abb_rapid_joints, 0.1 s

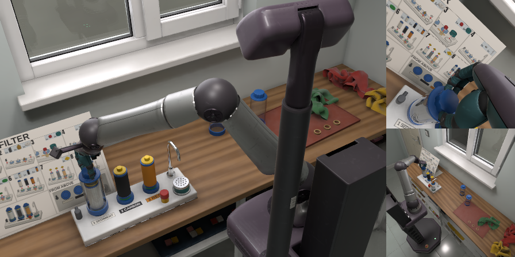R joints -67 37 -19 78 -23 44 65, 475 453 1009, -2 1 -100, 100 5 -2, 34, tips 14 20 124, 24 70 125, 6 70 125, -10 43 56, -22 41 51. Torso joints 666. Base. Camera -507 595 1868, 70 -37 -61, -49 -87 -4
MoveAbsJ [-66.5,37.4,-18.6,78.3,-23.1,43.7,65.4], vmax, fine, tool0;
g_MoveTo 34.4;
Set_thumb [14.0,20.2,124.1];
Set_index [23.5,69.5,125.3];
Set_middle [5.7,69.7,125.1];
Set_ring [-9.9,43.0,55.9];
Set_little [-21.6,41.3,50.8];
Set_torso [666.2];
Set_base [0.0,0.0,0.0];

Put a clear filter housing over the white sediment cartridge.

MoveAbsJ [-71.6,48.0,-26.2,62.7,-18.9,69.2,91.3], vmax, fine, tool0;
g_MoveTo 19.3;
Set_thumb [17.7,36.3,121.0];
Set_index [22.4,62.1,123.9];
Set_middle [5.8,64.0,123.4];
Set_ring [-10.2,42.4,56.1];
Set_little [-21.2,41.3,50.8];
Set_base [0.0,-0.1,0.0];
